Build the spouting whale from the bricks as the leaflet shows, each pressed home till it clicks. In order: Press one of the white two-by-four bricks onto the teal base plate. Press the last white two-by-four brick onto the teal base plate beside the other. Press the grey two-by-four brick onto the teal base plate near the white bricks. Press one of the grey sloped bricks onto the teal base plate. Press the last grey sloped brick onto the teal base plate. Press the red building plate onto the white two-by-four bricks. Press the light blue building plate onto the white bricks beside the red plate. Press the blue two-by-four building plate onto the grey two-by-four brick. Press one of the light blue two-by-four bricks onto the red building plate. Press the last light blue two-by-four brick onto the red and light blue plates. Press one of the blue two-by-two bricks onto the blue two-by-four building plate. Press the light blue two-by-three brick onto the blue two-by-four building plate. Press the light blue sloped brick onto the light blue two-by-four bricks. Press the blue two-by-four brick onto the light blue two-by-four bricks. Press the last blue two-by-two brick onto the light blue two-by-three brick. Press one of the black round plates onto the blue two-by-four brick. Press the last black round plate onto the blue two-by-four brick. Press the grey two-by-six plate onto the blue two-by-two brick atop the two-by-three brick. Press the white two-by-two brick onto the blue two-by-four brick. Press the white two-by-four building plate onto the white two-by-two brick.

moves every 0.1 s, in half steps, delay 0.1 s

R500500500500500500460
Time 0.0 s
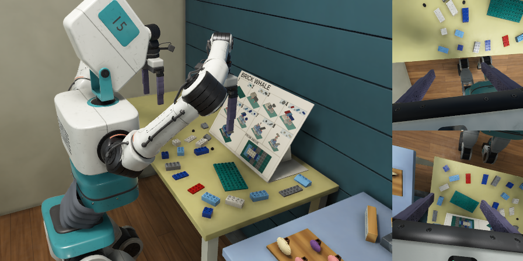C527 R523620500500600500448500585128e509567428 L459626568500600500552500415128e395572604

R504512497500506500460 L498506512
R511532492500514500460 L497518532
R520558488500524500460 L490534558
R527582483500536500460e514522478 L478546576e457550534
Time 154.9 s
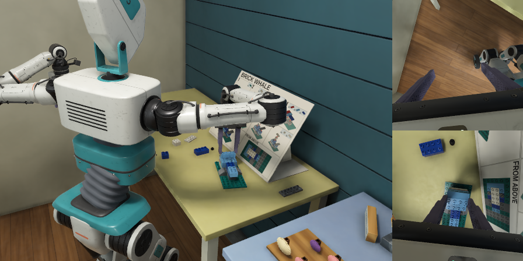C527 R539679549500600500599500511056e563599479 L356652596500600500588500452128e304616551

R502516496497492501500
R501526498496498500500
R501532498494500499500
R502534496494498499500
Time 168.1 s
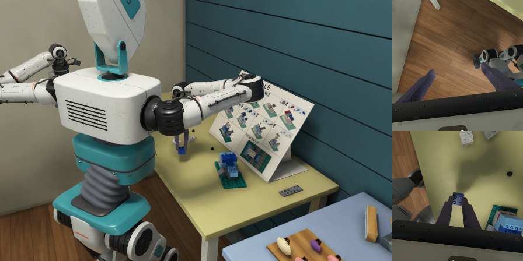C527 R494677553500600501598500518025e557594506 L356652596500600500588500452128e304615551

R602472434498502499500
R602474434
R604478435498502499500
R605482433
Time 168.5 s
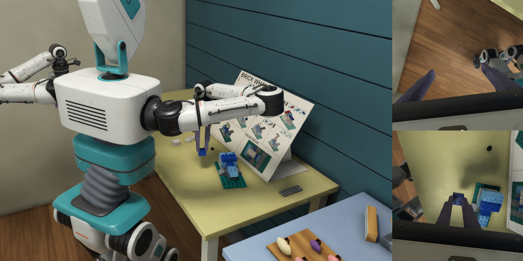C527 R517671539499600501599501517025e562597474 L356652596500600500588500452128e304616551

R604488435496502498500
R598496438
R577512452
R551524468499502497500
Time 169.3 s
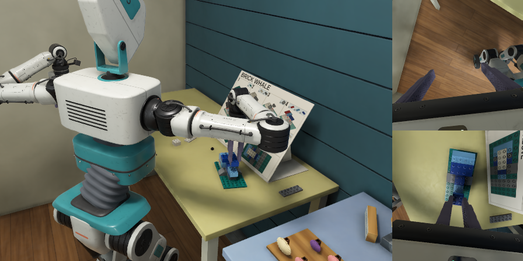C527 R543672522500600500599500515025e558604449 L356652596500600500588500452128e304615551

R499508502
R499518502500498500500
R499528502
R499532502
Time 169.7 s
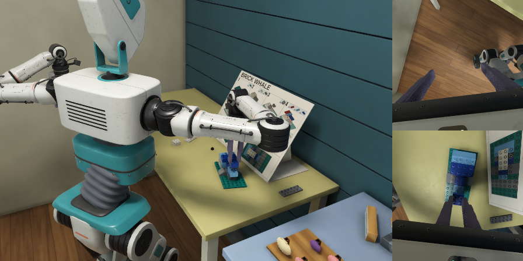C527 R543676523500600500599500516025e558605449 L356652596500600500588500452128e304615551

R500526500
R500514500500502500500
R499504497500508500500
R497502496500510500500
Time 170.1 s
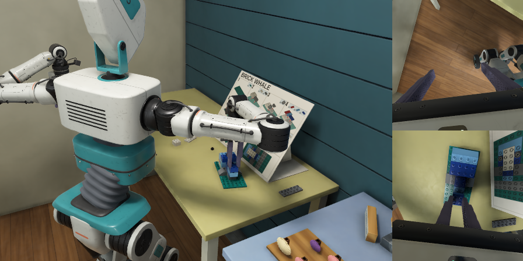C527 R543679523500600500599500515025e558605449 L356652596500600500588500452128e304615551

R502502496500494500500
R505502498500480500500
R505502503498498499500
R501502507498516499500
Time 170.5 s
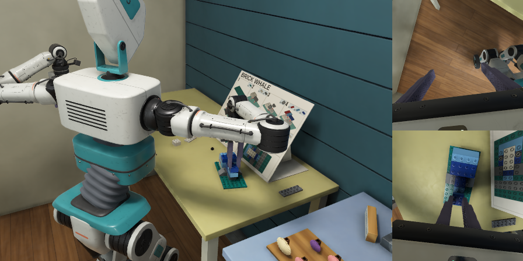C527 R543679522500600500598500519025e558605449 L356652596500600500588500452128e304615551

R497502505500502500500
R495502502500484500500
R496504498500490500500
R502506496500504500500
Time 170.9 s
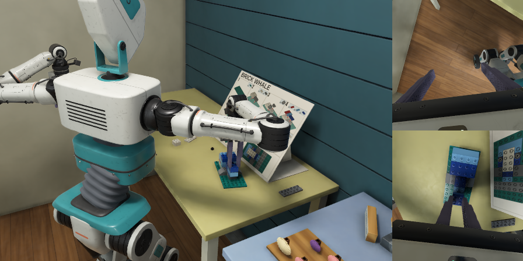C527 R543679523501600500598499519025e558605450 L356652596500600500588500452128e304615551

R502514496500508500500
R501520498
R501520498
R501526498
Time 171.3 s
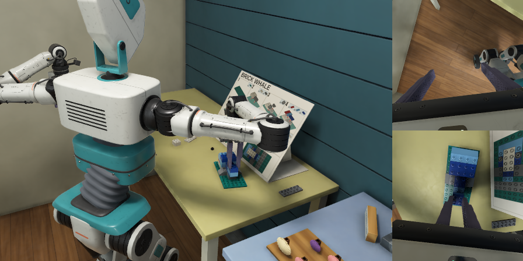C527 R543680523501600500599499516025e558605450 L356652596500600500588500452128e304615551

hold
hold
hold
R501514498
R501502498499500502510
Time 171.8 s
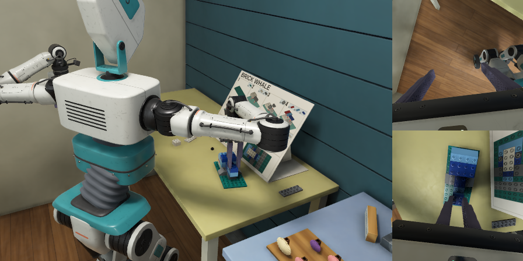C527 R543680523501600500599499516025e558605450 L356653596500600500588500452128e304616551

R500500500499500502506
hold
hold
R500496500
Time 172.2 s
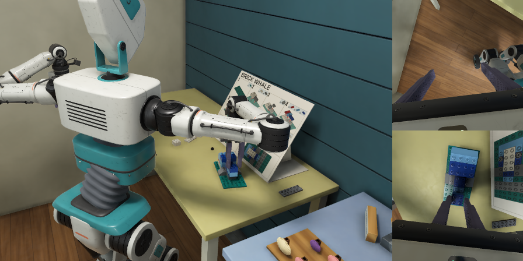C527 R543680523500600500599500516031e558605450 L356652596500600500588500452128e304616551

R498482508
R493466521500502500500
R484468552e517472558
R474478584500502500483
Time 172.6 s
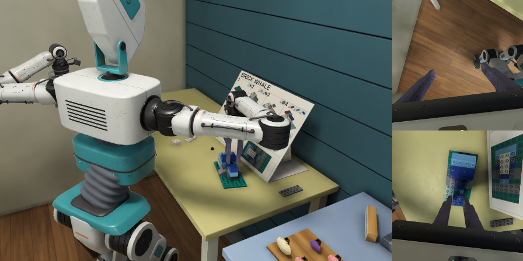C527 R540674531500600500599500515020e560602457 L356652596500600500588500452128e304615551

R471488602500504500500
R467500605
R467508605502502501500
R467512607502502501500
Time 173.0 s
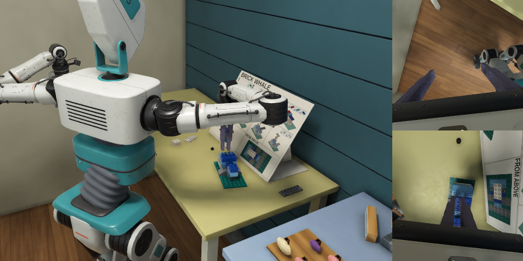C527 R533674554500600499599500513014e562597483 L356652596500600500588500452128e304615551

R468516608502504501500e481492614
R470520604e474496606
R471528598503502499500
R473538590503502499500
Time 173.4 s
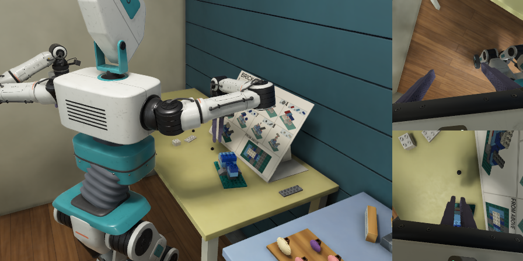C527 R527678574500600499599500511014e556597507 L356652596500600500588500452128e304615551

R482542565503502499500
R490540536
R499524515
hold
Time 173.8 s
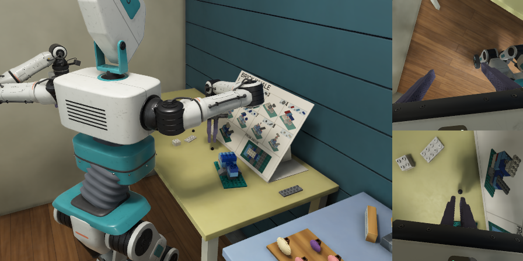C527 R524686584500600499600500510014e552601517 L356652596500600500588500452128e304615551

hold
hold
R500500500500502500500
R500504500
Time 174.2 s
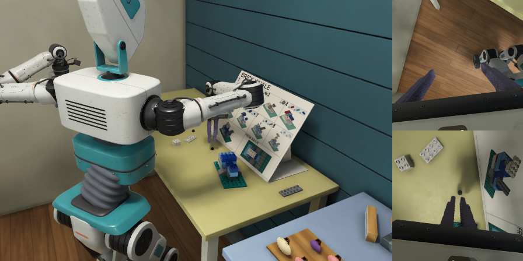C527 R524686584500600500600500509014e552601517 L356652596500600500588500452128e304615551

R504520502500504500500
R507538504500508500500
R506546505500510500500
R503544504500508500500
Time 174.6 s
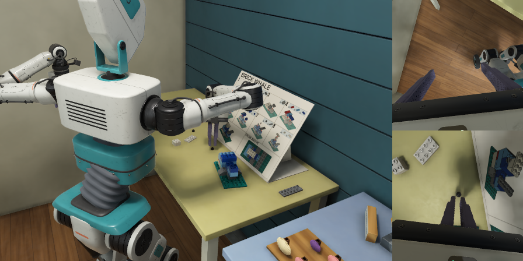C527 R525692585500600500600500504014e551604518 L356652596500600500588500452128e304615551

R502526501
hold
hold
R500500500500500500487
hold
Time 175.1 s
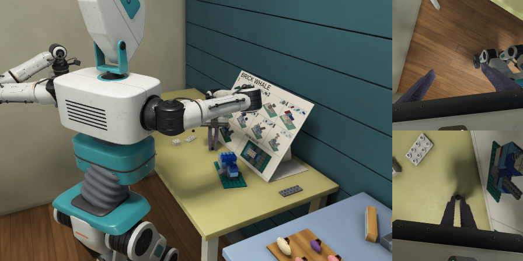C527 R525696585500600500600500502014e551606518 L356652596500600500588500452128e304615551

hold
hold
hold
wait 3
R503480495
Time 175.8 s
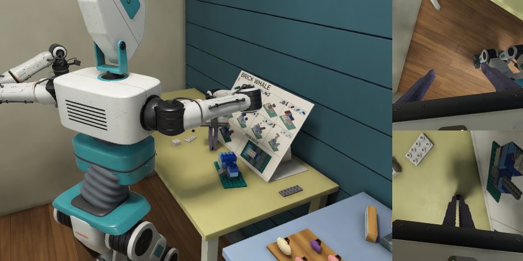C527 R525696585500600500600500502008e551606518 L356652596500600500588500452128e304615551

R507458486500498500500
R519444465500496500500
R528440442500494500500
R537440425500492500500e532464417
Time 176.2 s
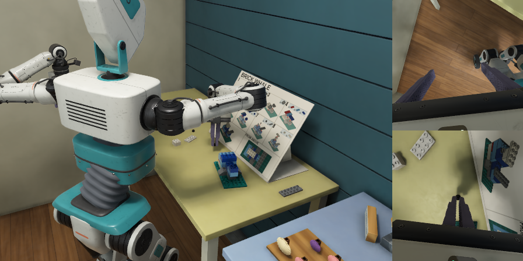C527 R529685577500600501600500505008e556600509 L356652596500600500588500452128e304615551

R540446415497492501500
R542452411497492501500
R545460411497492501500
R544470408497492501500
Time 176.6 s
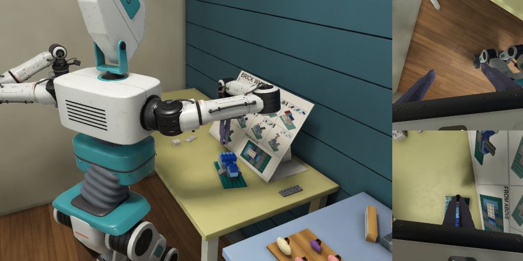C527 R538674559500600501599500511008e562596487 L356652596500600500588500452128e304615551

R541484413498492499500
R531506437498494499500
R520522463
R508518484497498501500
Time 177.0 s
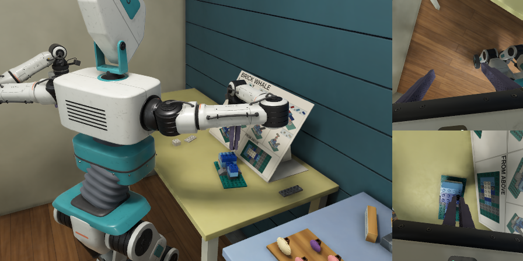C527 R545674544500600500599500516008e563599472 L356652596500600500588500452128e304615551

hold
R500502500
hold
hold
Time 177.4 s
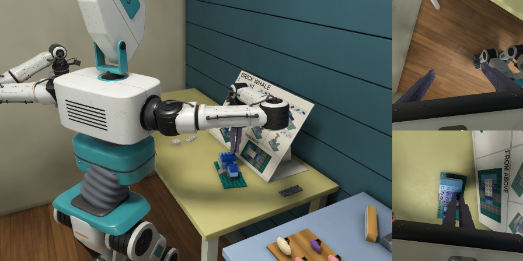C527 R546675544500600499599500516008e563599471 L356652596500600500588500452128e304615551

hold
R500506500501500498500
R501512503
R502514501
R500510500
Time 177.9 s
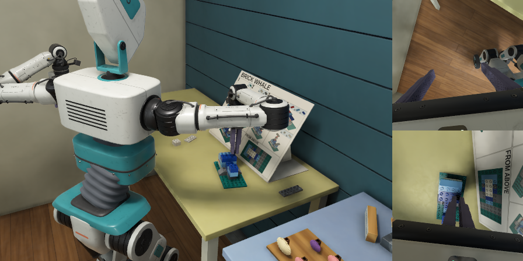C527 R546677544500600500599500516008e563600472 L356652596500600500588500452128e304615551

R498506499500492500500
R497504496500488500500
R500504496500506500500
R504504497500520500500
